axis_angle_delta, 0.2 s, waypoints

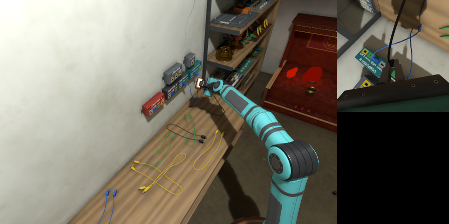R 821 -472 237, 82 -31 -48, -17 66 -73, 11. Camera 213 449 1037, 52 -51 -68, -73 -68 -6

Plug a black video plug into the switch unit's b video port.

position: -0.5 2.7 3.1; rotation: -0.96 -0.23 -0.13 13.1; gripper: 0.0
